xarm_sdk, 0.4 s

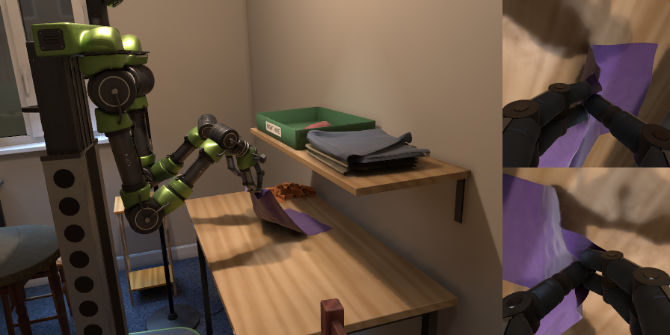R 491 -63 212, 25 4 -97, -69 -69 -21, 0, tips 0 -7 146, 12 4 147, -12 4 147. L 460 142 212, 25 4 -97, 90 37 24, 0, tips 0 8 145, 12 -4 147, -12 -6 147. Base. Camera 322 -1433 670, 11 96 -27, 99 -13 -6
right.set_servo_cartesian([491.0, -62.6, 212.2, -167.9, -8.3, -46.7])
right.set_gripper_position(0)
right.move_thumb(0.0, -7.3, 145.7)
right.move_index(11.5, 3.8, 146.8)
right.move_middle(-11.5, 3.5, 147.4)
left.set_servo_cartesian([460.0, 141.9, 212.4, 166.0, 3.3, 111.6])
left.set_gripper_position(0)
left.move_thumb(0.0, 7.7, 145.3)
left.move_index(11.5, -4.5, 147.2)
left.move_middle(-11.5, -5.6, 146.8)
base.move(0.0, 0.0, 0.0)

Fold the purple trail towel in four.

right.set_servo_cartesian([491.6, -78.9, 231.4, -168.4, -8.1, -47.6])
right.set_gripper_position(2)
right.move_thumb(0.0, 6.4, 139.1)
right.move_index(11.5, -7.3, 141.3)
right.move_middle(-11.5, -8.8, 141.5)
left.set_servo_cartesian([460.2, 127.7, 231.8, 166.1, 3.4, 111.6])
left.move_thumb(0.0, -5.6, 139.1)
left.move_index(11.5, 7.3, 141.7)
left.move_middle(-11.5, 5.6, 141.5)
base.move(0.0, 0.2, 0.0)
